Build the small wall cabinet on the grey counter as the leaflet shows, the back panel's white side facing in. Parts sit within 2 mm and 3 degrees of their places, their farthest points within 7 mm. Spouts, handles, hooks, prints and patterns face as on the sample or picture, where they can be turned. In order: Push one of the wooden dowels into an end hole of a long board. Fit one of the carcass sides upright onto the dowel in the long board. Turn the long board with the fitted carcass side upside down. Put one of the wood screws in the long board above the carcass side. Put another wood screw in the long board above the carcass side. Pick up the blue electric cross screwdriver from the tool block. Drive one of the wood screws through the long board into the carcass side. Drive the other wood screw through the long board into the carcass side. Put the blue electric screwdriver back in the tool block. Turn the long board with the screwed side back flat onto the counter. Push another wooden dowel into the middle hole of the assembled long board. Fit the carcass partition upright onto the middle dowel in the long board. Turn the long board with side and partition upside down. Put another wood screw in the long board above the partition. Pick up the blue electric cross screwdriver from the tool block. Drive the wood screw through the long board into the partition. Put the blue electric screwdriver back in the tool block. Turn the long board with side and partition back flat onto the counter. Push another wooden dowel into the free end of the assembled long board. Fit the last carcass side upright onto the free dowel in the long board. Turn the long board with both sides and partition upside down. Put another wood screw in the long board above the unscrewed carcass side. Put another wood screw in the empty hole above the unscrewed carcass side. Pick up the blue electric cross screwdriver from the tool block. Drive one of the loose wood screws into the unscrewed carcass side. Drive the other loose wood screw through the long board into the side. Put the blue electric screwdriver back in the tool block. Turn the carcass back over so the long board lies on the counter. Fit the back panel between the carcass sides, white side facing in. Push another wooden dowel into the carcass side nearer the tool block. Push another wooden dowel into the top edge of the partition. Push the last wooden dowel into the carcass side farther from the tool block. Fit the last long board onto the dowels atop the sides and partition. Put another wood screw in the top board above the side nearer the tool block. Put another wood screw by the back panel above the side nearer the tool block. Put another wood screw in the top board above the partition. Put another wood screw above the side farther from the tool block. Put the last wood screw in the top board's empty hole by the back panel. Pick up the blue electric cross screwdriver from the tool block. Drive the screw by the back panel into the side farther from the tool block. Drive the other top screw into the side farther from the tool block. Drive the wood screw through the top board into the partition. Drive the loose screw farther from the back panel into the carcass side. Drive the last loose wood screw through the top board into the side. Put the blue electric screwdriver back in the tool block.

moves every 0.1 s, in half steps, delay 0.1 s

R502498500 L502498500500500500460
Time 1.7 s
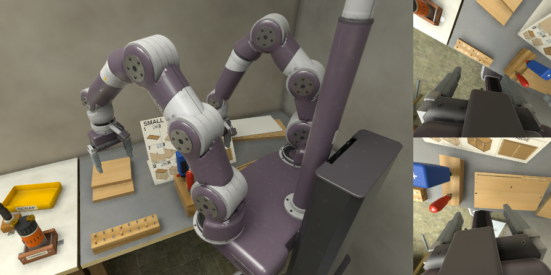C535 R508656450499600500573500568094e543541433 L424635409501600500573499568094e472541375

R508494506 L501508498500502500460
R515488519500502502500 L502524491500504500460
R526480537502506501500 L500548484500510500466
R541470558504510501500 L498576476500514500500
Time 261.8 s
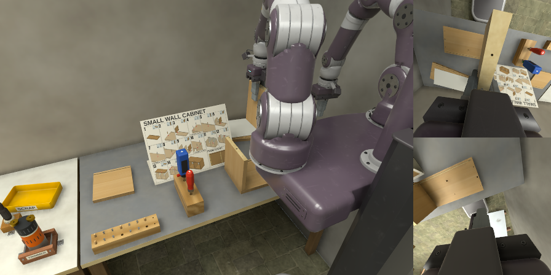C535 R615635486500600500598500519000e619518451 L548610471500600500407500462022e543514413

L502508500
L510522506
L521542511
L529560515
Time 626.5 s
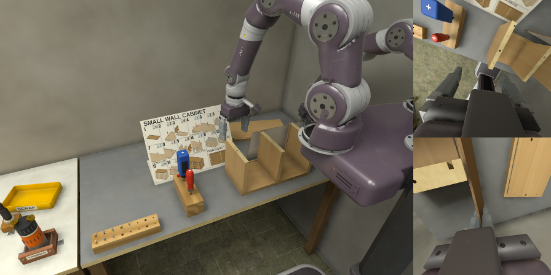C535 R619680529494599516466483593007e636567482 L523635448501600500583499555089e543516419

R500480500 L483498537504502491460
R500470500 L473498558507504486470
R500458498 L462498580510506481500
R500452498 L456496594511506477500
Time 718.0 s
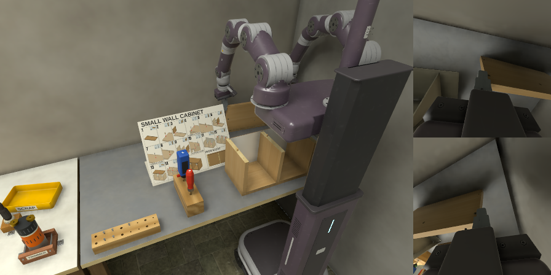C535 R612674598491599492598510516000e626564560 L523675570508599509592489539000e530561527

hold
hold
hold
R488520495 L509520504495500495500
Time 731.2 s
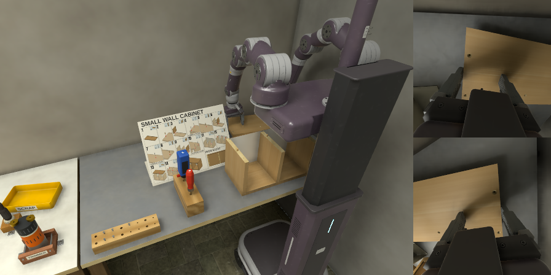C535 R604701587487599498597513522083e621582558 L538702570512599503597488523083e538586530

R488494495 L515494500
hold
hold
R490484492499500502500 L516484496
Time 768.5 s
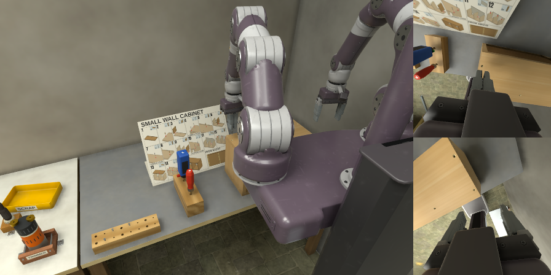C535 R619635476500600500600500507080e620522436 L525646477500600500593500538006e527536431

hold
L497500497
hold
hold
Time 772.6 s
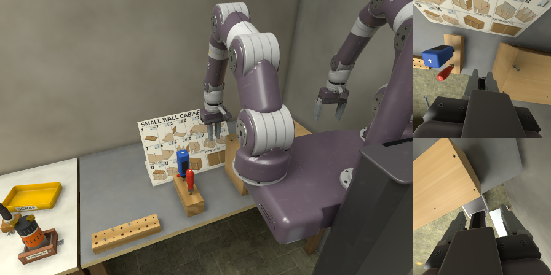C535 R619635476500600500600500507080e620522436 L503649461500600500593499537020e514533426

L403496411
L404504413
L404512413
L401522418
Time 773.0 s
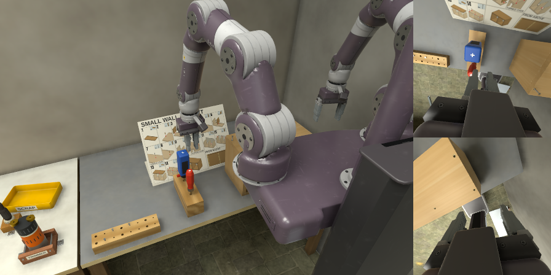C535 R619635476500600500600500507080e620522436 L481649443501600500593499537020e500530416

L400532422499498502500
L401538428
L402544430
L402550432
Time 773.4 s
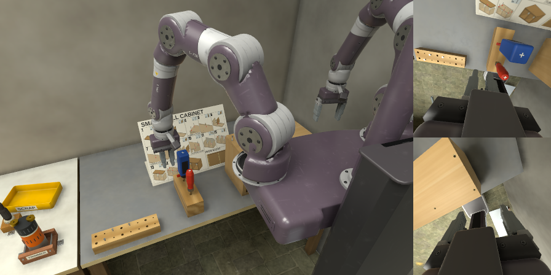C535 R619635476500600500600500507080e620522436 L460656428501600500592499538020e485535408

L403554434
L405554433
L407556433
L408558430
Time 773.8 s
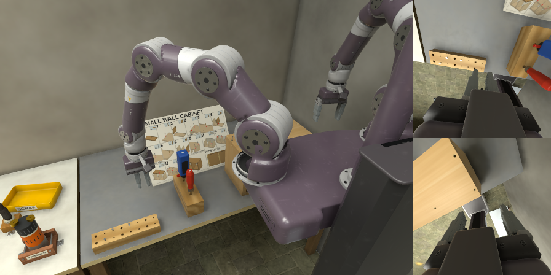C535 R619635476500600500600500507080e620522436 L439668414501600500592499538020e470548399

L412558427
L413558423
L419556424
L428552427499498502500
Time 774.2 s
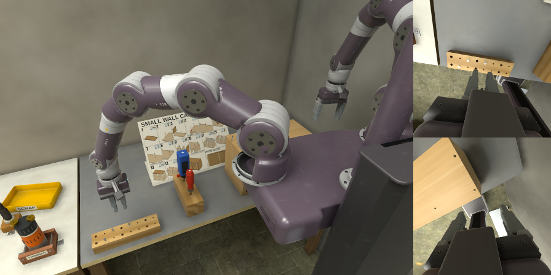C535 R619635476500600500600500507080e620522436 L419681399501600500592499538020e458564388

L438546435
L457532453
L474518471
L488508486
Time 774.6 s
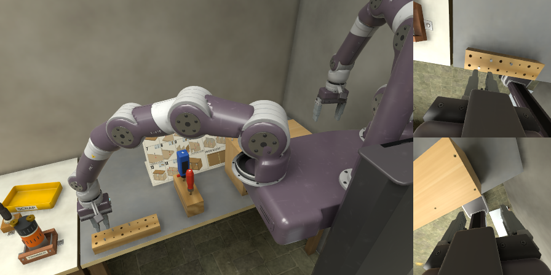C535 R619635476500600500600500507080e620522436 L407690387501600500592499539020e454580379

hold
hold
hold
hold
hold
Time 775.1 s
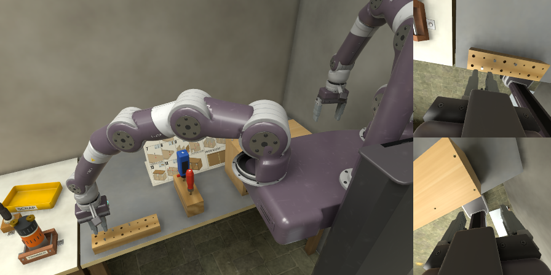C535 R619635476500600500600500507080e620522436 L406691386500600500592500539020e454583378

hold
L504496501
hold
L504496499
hold
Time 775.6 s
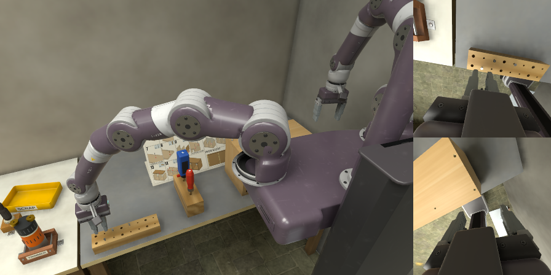C535 R619635476500600500600500507080e620522436 L406691386500600500592500539020e454582378

hold
L504510499
L504522499
L503534497
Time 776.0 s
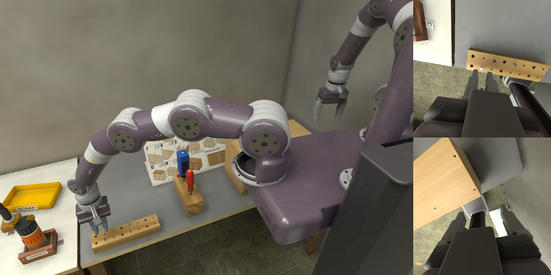C535 R619635476500600500600500507080e620522436 L407693386500600500592500539020e454583378

L503540497
L501536498
L502530500
L502522500
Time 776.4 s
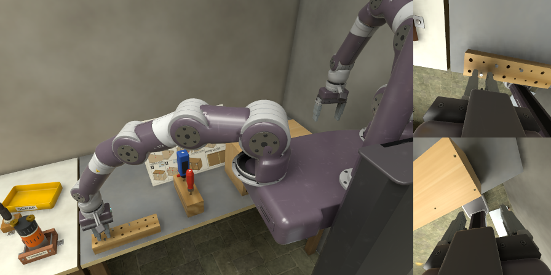C535 R619635476500600500600500507080e620522436 L407701386500600500592500539020e455593378

L502514500
L501504498
hold
L502498500
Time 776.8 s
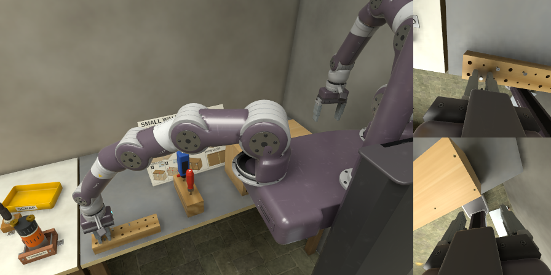C535 R619635476500600500600500507080e620522436 L407704386500600500592500539020e455597378

hold
L502498500500500500480
hold
hold
hold
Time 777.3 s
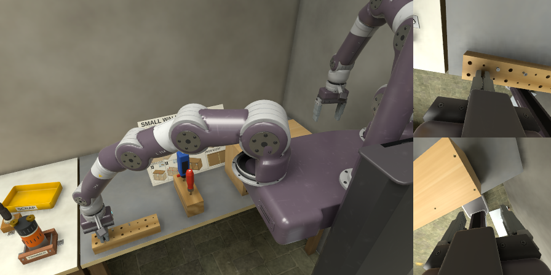C535 R619635476500600500600500507080e620522436 L407704386500600500592500539006e455597378

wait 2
L502492500
L502486500
L502478500
L503472497
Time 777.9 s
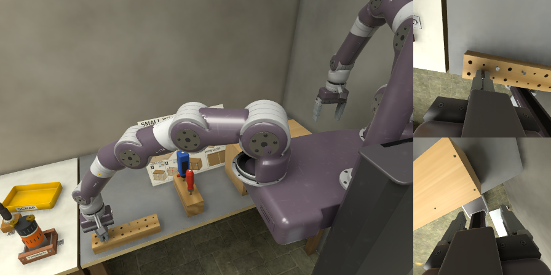C535 R619635476500600500600500507080e620522436 L407702386500600500592500539006e455596378

L503466497
L502460500
L505454503
L510448506
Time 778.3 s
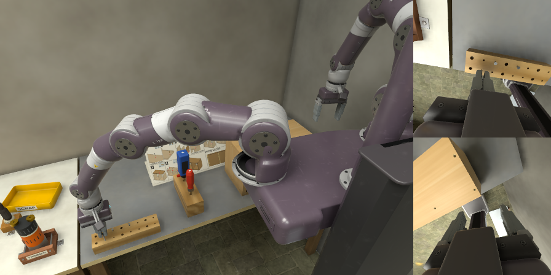C535 R619635476500600500600500507080e620522436 L407695386500600500592500539006e454588378

L525442518
L541436533
L560432549
L574432564
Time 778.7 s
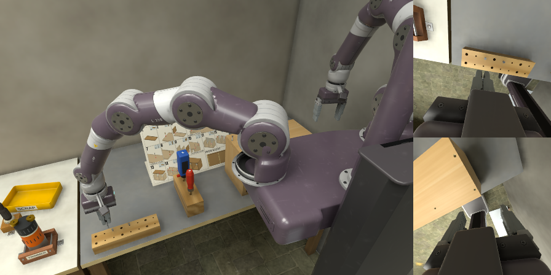C535 R619635476500600500600500507080e620522436 L413682392499600500592501539006e455573381

L582434570
L585434574501502498500
L585434574
L586434573
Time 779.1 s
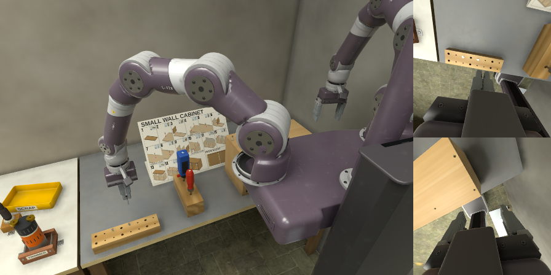C535 R619635476500600500600500507080e620522436 L430668407499600500592501538006e463553391

L586436573
L588440571
L595446567
L601452563
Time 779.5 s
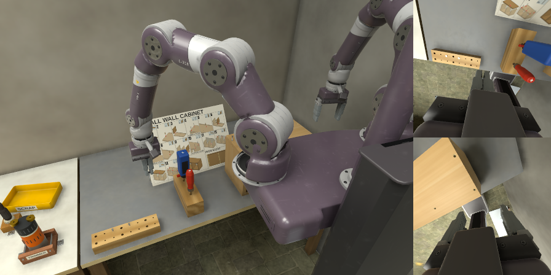C535 R619635476500600500600500507080e620522436 L449655422499600499592501538006e476539401

L608458559
L613466554
L614468552
L614468552
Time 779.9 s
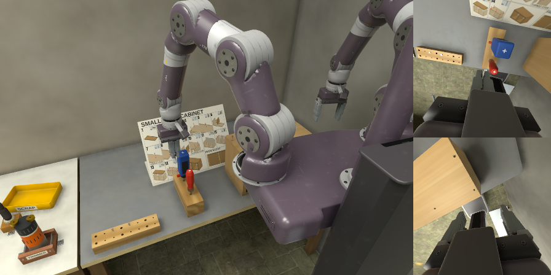C535 R619635476500600500600500507080e620522436 L472647434499600499592501538006e492529408

L616470551
L616470551
L616472551
L614476550
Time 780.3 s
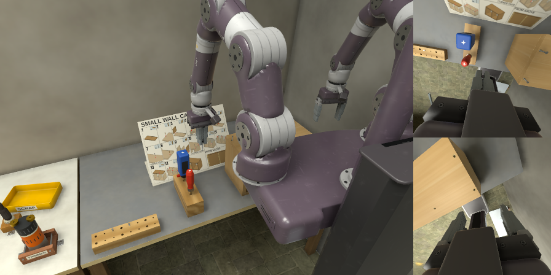C535 R619635476500600500600500507080e620522436 L497640445499600499592501538006e509523412

L617484547
L618494544
L622506541501502498500
L621514540
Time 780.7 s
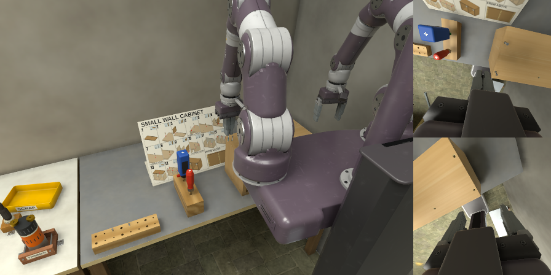C535 R619635476500600500600500507080e620522436 L522638455499600499592501538006e524522416

Re500500498 L623518539e569522536
L623518537
L623518537
L620518536
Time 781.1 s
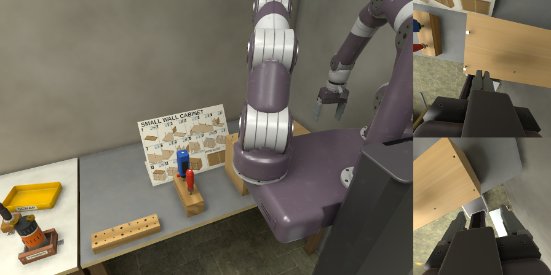C535 R619635476500600500600500507080e620522436 L548642463499600499593501537006e539526423

L611518532
L593514526
L566510518
L540506513
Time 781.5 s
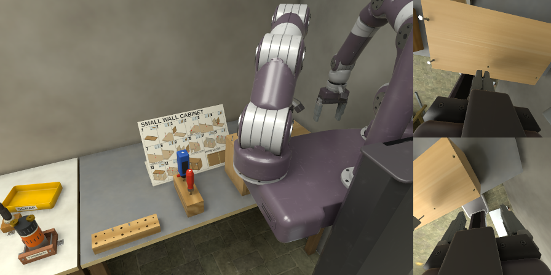C535 R620635476500600500600500507080e620522436 L571645469499600499593501537006e553534427

L518502506
hold
L500498498
hold
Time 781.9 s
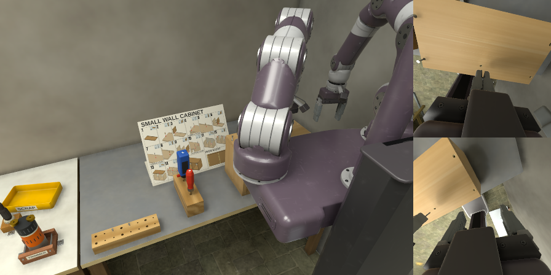C535 R619635476500600500600500507080e620522436 L574646470500600500593500537006e556537427

hold
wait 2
L497498495
hold
L497498497
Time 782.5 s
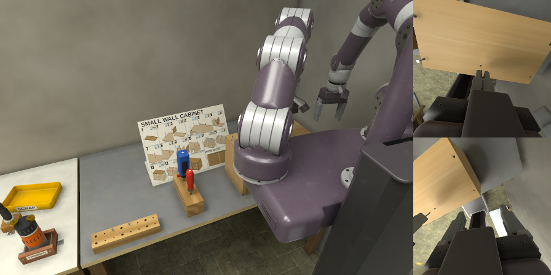C535 R619635476500600500600500507080e620522436 L574646470500600500593500537006e556537427

hold
hold
L497512497
L497526495
L497528495
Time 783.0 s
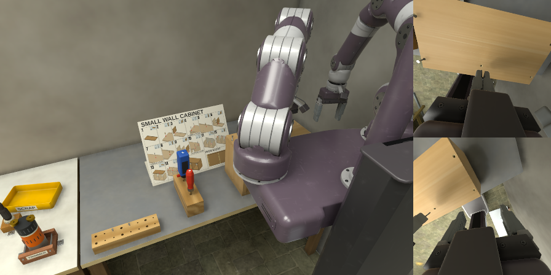C535 R619635476500600500600500507080e620522436 L574647470500600499593500537006e556537428

L497522497
L498514499
L498510499
L498508499
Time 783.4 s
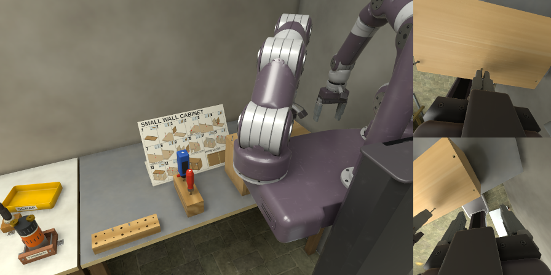C535 R619635476500600500600500507080e620522436 L574652470500600500593500537006e556541429

L496506499
L498506499
L499506496
hold
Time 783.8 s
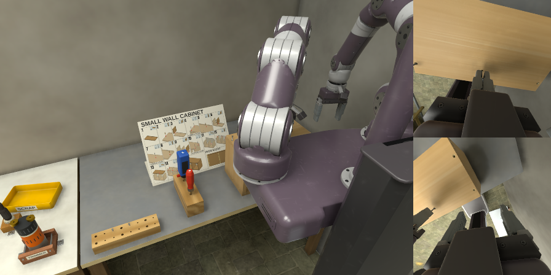C535 R620635476500600500600500507080e620522436 L573654470500600500593500537006e556542430

hold
hold
L497504497
L497510497
